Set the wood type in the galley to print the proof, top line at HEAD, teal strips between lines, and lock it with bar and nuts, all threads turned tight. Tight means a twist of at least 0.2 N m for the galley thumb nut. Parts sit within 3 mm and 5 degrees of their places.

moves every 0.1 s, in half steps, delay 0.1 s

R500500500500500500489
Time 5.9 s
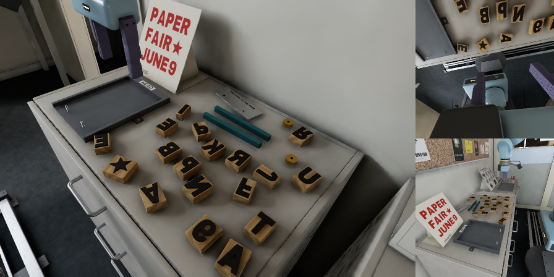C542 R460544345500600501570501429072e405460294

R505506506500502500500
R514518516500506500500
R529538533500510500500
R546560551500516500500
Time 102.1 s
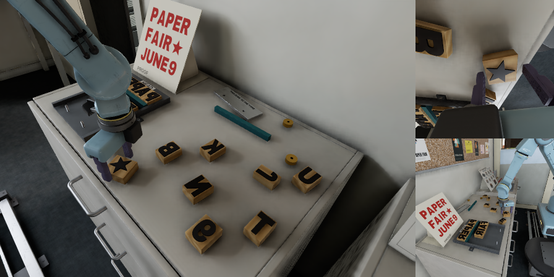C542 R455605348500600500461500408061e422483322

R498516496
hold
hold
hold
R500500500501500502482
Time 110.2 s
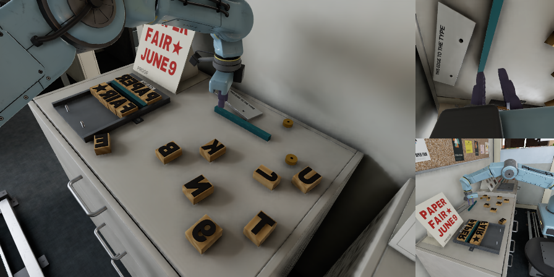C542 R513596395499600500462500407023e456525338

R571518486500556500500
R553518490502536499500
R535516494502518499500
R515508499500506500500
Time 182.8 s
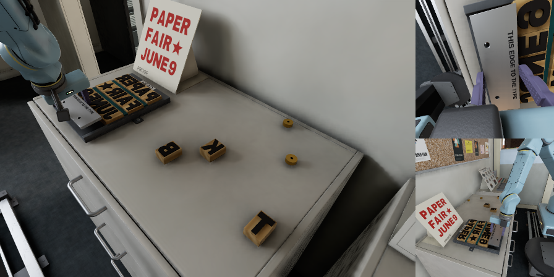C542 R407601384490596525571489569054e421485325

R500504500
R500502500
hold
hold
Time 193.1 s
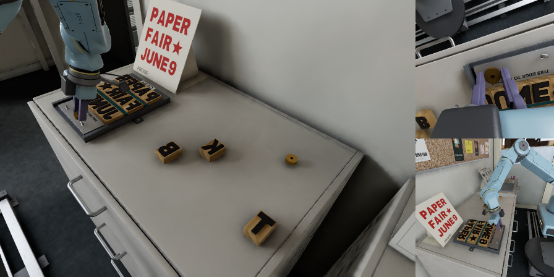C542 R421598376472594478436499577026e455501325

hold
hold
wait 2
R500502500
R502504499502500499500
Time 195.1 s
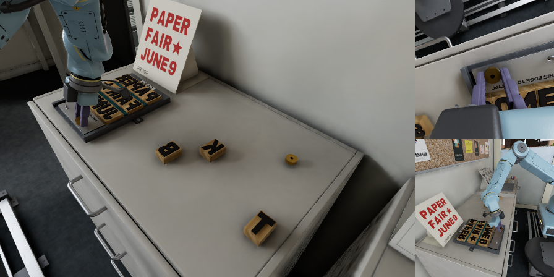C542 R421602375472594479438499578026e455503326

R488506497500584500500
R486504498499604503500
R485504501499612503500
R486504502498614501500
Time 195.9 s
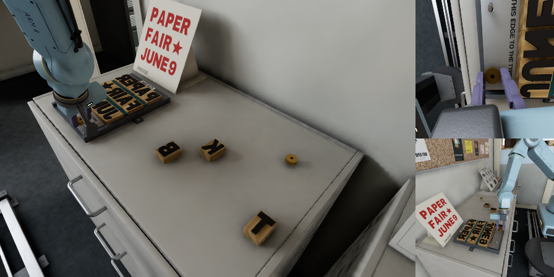C542 R416603376474593525568499573026e443488319

R493502508499590503500
R494502507499580503500
R496502506499572503500
R498502505499568503500
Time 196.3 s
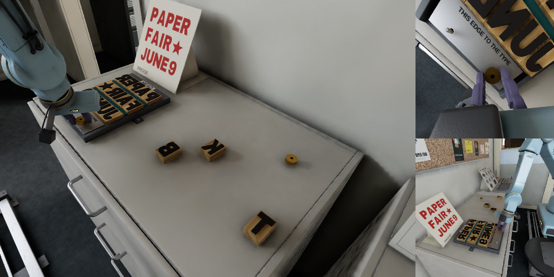C542 R416603378496593536599500513026e421483322

R498502505499566503500
R500502504499562503500
R500502504499560503500
R502502504499564503500e391530508
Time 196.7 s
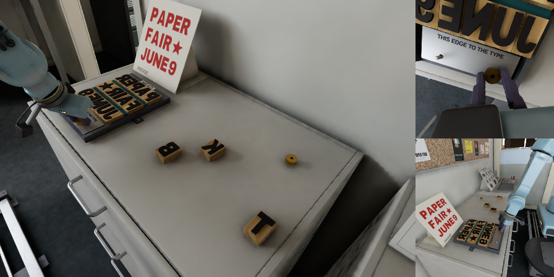C542 R416603380513593534594500465026e398484324

R504502503499570503500
R504502503501574502500
R505502502501582502500
R508500503501592502500
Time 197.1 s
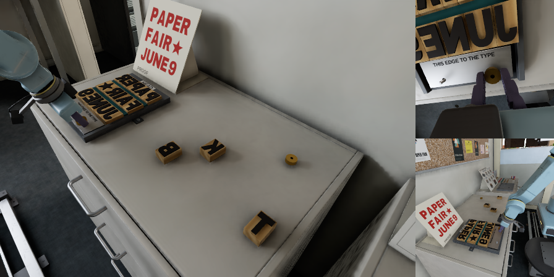C542 R417603381527594523566500425026e373493326

R509500500501600502500
R511500499503608501500
R512500497502612499500
R510500493502614499500
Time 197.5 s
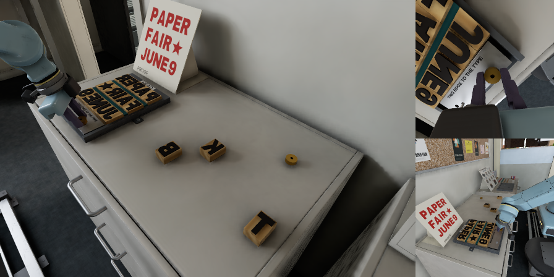C542 R419603381534594499499500400026e354514330

R509500491502614499500
R508500489502614499500
R505500487502612499500
R504500485501612497500
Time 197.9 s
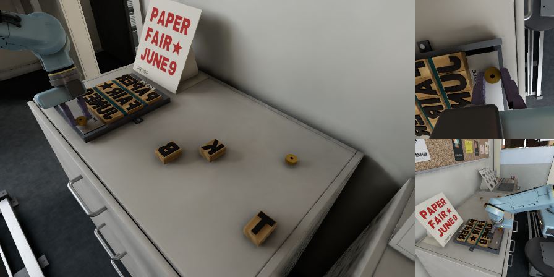C542 R421603380522594473424499435025e357528339

R499500485499612498500
R497500484500612500500
R495500485500614500500
R491500486500612500500e510526511
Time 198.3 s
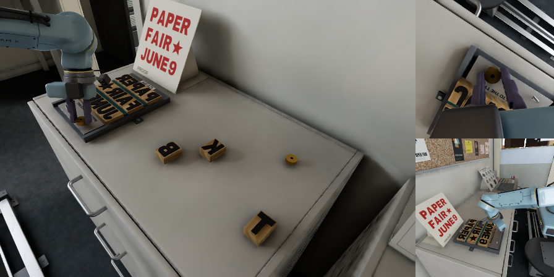C542 R422603378498594465400499504025e365533345

R490500487500604500500e499530507
R490500489500586500500
R492500493500560500500
R496500495498532501500
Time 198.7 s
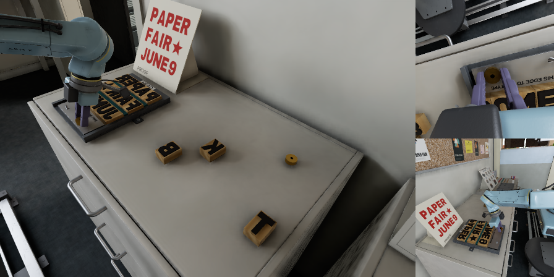C542 R421603376473594478434499575026e366538346

hold
R498500496
hold
R500500496506498488512
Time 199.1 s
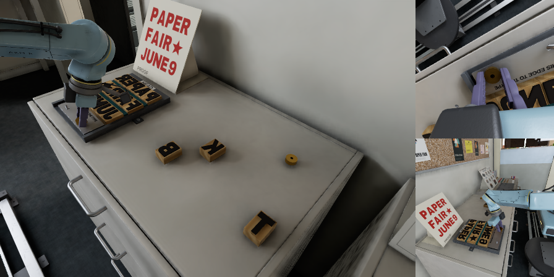C542 R420603375468593484451499587026e366539346

R504502494521500461500
R507500497533494443500
R509498500525470459500
R511498504511440486500
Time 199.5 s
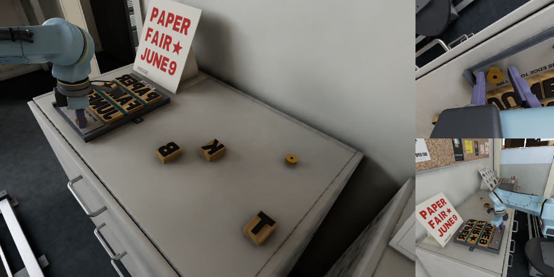C542 R420603375487599494451499587038e352550341

R511500510502414499500e508468503
R509500514500392500500
R508502516500386500500
R504500518500386500500
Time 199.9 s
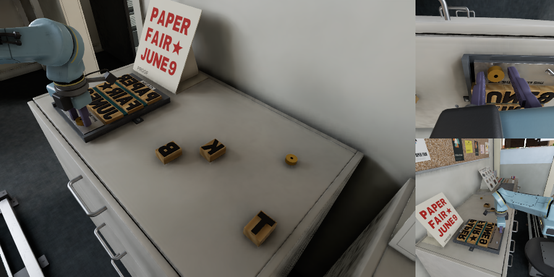C542 R423603376499600501409499542038e351546340

R500500518500386500500e517446499
R494498516500382500500e519448498
R492498515500384500500e518448496
R489498514500384500500e516446492
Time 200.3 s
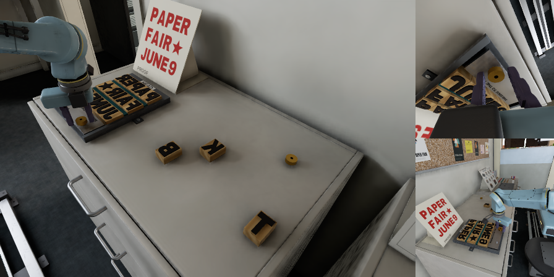C542 R423603380499600501405500468038e355534339

R485500511500384500500e518446491
R484500508500386500500e517448490
R482500504500386500500e519448489
R482500500500386500500e520448486
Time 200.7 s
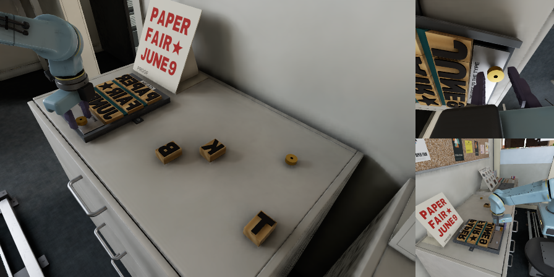C542 R420603383499600501474501403038e359522338

R482498495500384500500e524446484
R483498492499386498500e525448484
R486500489499386498500e530448484
R489500485500386500500e535448486
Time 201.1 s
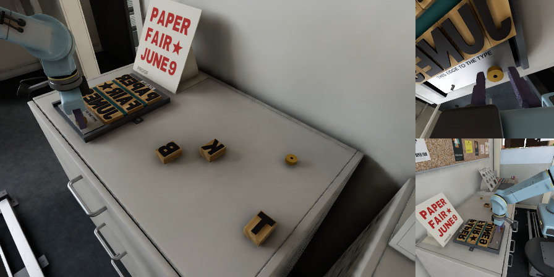C542 R417603382499600501549501413038e364511335

R492498484500384500500e540448486
R494500483500386500500e544452486
R499500483500388500500e549456488
R503500483500386500500e554458488
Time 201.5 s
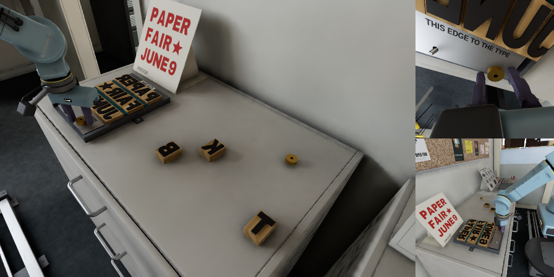C542 R414603378499600501600501492038e373499331

R506500484500384500500e558462488
R510500484500384500500e559466490
R514498487500384500500e562470491
R515500490500386500500e563476492
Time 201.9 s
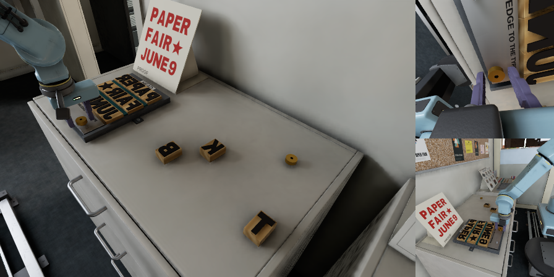C542 R415603375499600500570500571038e386491329

R517502494500386500500e562482495
R517500499500386500500e560486496
R515500504500384500500e560490496
R515500508501388502500e559494499
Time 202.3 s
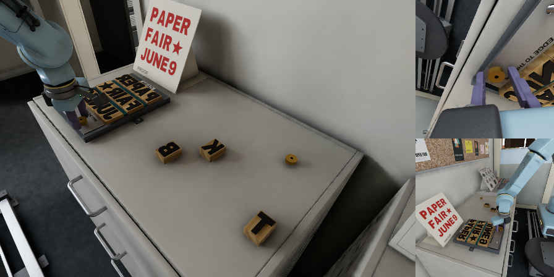C542 R419603374500600500491500600038e399487328

R510500511501404502500e561496498
R505500511500426500500e560498496
R501500506500460500500e537500498
hold
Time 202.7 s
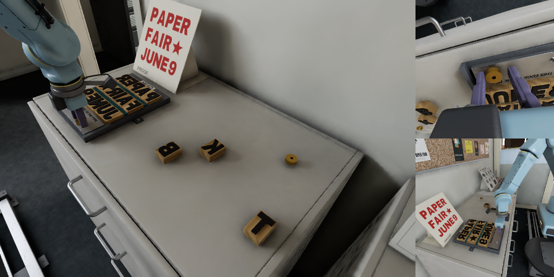C542 R421603375499600500428499569038e412486327

R498500501
hold
R498500501500500500480
hold
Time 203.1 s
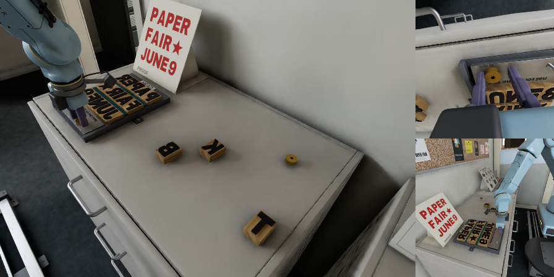C542 R421603376499600500424499565038e413486327

hold
hold
R500500500
hold
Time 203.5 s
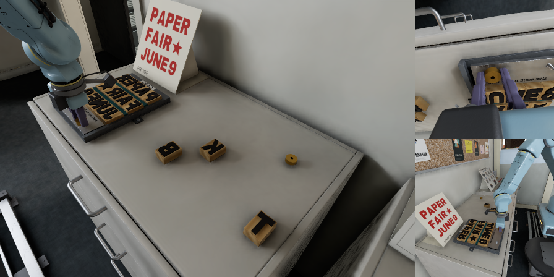C542 R421603376499600500424499565025e413486327

R500500500500506500490
R497500499500530500500e504498498
R496500495500558500500
R493500494500584500500
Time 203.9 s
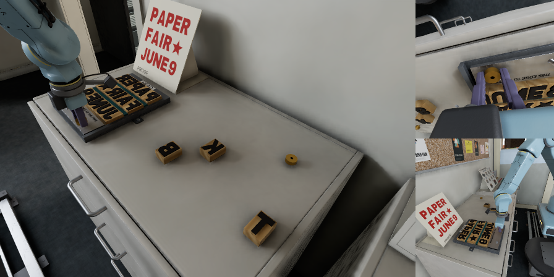C542 R421603376499600500434499576025e413486327

R491500495500604500500
R489500496500614500500e446504503
R488500499500614500500e440508504
R489500501500614500500e441510506
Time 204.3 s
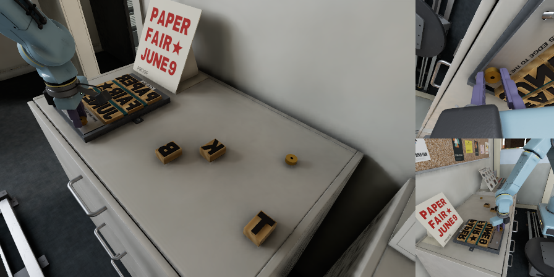C542 R419603375499600501497499600025e405486328

R490500502500616500500e441514506
R491500504500614500500
R494500505498616501500
R495500509498614501500
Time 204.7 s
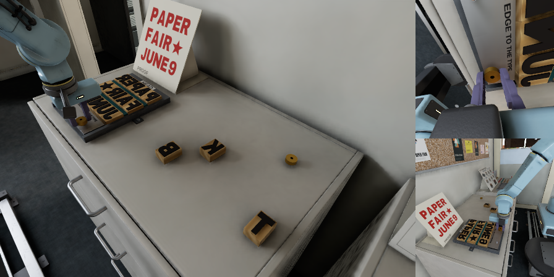C542 R416603376499600501574500568024e393489329

R495500509498612501500e439530511
R498500510498614501500e437536512
R501500511498616501500e444540513
R504500509498616501500e451540512
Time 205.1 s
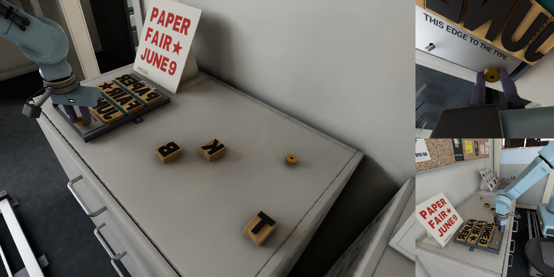C542 R416603379499600501599501489024e381495331

R506500508498616501500e453544513
R508500507500616500500e455546512
R510500506500616500500e459548513
R511500504500614500500e464548513
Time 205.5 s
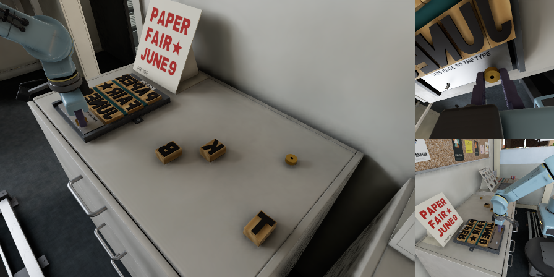C542 R417603381500600501546501411024e370505334

R512500501500614500500e467550514
R513500498500616500500e468550513
R512500497500616500500e470552512
R511500495500614500500e474552510
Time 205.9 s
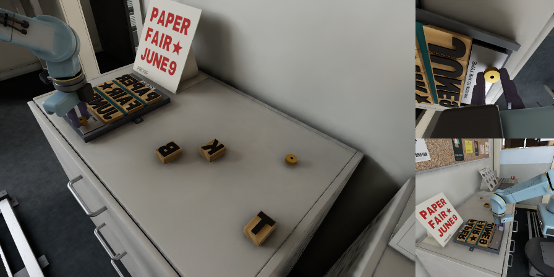C542 R420603381500600500463500407024e362515336

R509500491500616500500e475552508
R508500489500614500500e474552506
R506500488500612500500e478550506
R503500488500614500500e478554504
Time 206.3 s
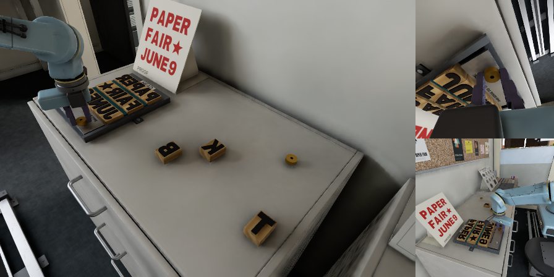C542 R422603379499600500405500468024e357527338

R501500488500616500500e477556502
R498500487500614500500e479556501
R497498488500610500500e480556500
R496498491500594500500e484548499
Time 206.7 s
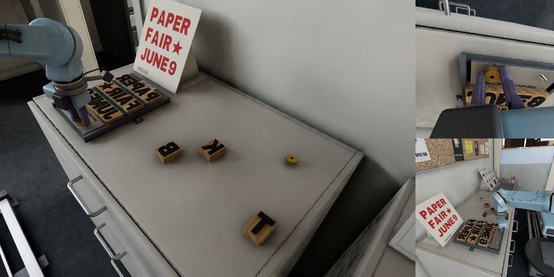C542 R421603377499600500409499542024e352538338

R497498495502574499500e491536500
R498498496501540497500
R501498497499514498500
R502498499500502500500
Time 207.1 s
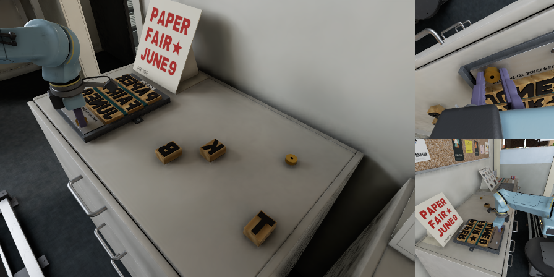C542 R420603376499600501445499583024e349547338

hold
R504498498500498500514
R505498496
R506500493500496500500
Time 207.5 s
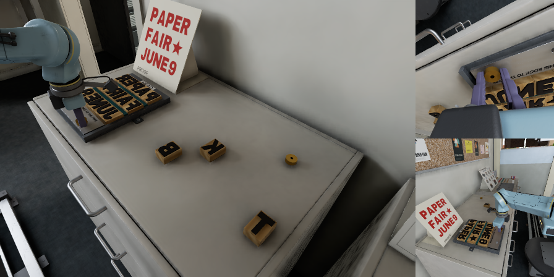C542 R420603376499600501445499583025e349547338

R507502497500472500500
R508502503500442500500
R509500509500412500500
R509500514500394500500
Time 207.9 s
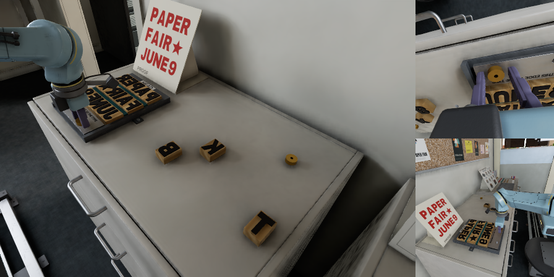C542 R422603375499600501423499564038e350543339

R508498516500386500500e526448503
R501500517500386500500
R498500519500386500500
R495498518500388500500
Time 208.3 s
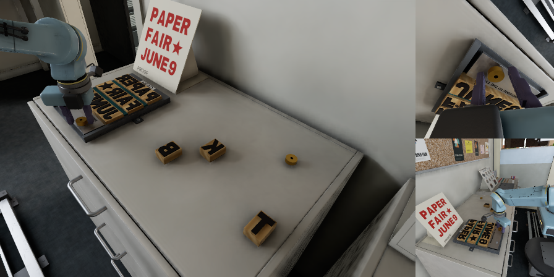C542 R423603379499600501402499483038e355531339

R492498515500388500500e522454494
R488500512500386500500
R485500510500384500500
R483498506500386500500
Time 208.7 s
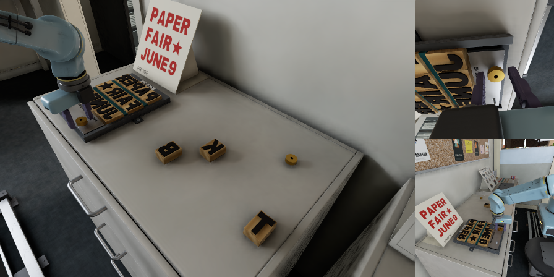C542 R422603382499600501439500421038e361520338

R481500502500388500500e523454489
R482500500500388500500e523458487
R484500494499386498500e529456486
R485498492500386500500e533452485
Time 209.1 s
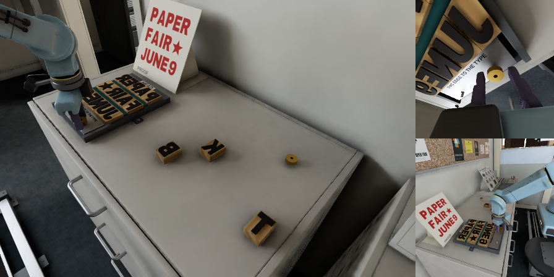C542 R417603382499600501531501405038e367510335

R484498490500384500500
R490500487500386500500
R492500484500386500500
R496500482500388500500e544462486
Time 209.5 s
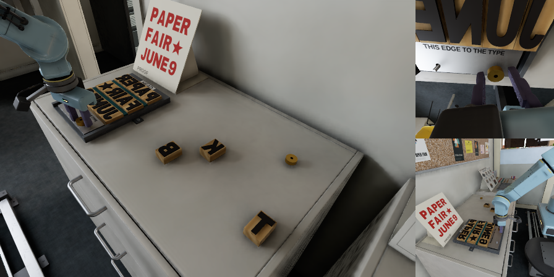C542 R415603380499600500588501453038e376499332

R499500483500386500500e545466488
R502500481500384500500e552468489
R508498483502386499500e557470489
R508500485502388499500e557476490
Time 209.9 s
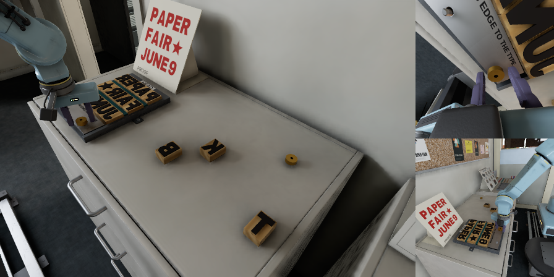C542 R415603376499600500589501546038e387491330

R512500488500386500500e560480491
R515500490500386500500e561484493
R517500494500386500500e559488494
R517500499500388500500e557492495
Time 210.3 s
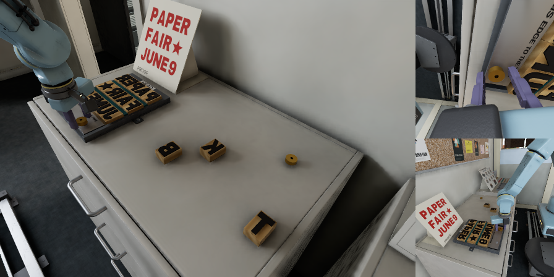C542 R417603374499600501522500598038e399487328

R518500505500388500500e556496498
R515500508500390500500e553500499
R507500510500406500500
R502500510500428500500
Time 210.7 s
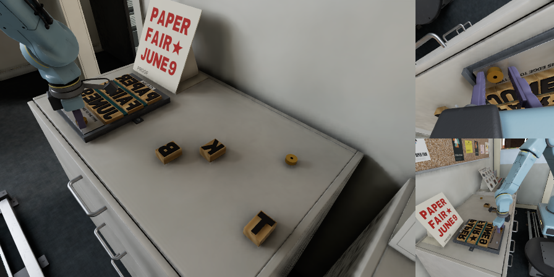C542 R421603375500600500442499582038e411486327

R502500508500460500500
hold
hold
hold
